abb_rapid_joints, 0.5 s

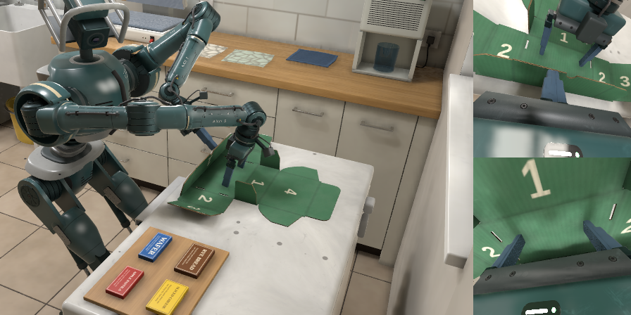R joints 101 -4 -109 45 121 -93 45, 527 13 17, -22 0 -97, 1 -100 0, 109. L joints 133 16 -125 133 54 -66 132, 434 50 71, 77 -8 -63, 0 -99 12, 0. Torso joints 266. Base. Camera 959 -1081 748, -32 81 -50, 92 39 5
T_ROB_R: MoveAbsJ [100.6,-3.9,-109.0,44.9,120.9,-93.3,45.0], vmax, fine, tool0;
T_ROB_R: g_MoveTo 109.3;
T_ROB_L: MoveAbsJ [133.0,16.4,-125.5,133.2,54.3,-65.7,132.1], vmax, fine, tool0;
T_ROB_L: g_MoveTo 0.0;
Set_torso [265.9];
Set_base [0.0,0.0,0.0];

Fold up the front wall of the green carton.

T_ROB_R: MoveAbsJ [99.2,-4.5,-109.5,43.7,120.6,-93.1,44.2], vmax, fine, tool0;
T_ROB_R: g_MoveTo 110.0;
T_ROB_L: MoveAbsJ [126.5,16.6,-129.5,126.0,47.7,-61.9,130.2], vmax, fine, tool0;
T_ROB_L: g_MoveTo 0.3;
Set_base [-0.2,0.1,0.0];
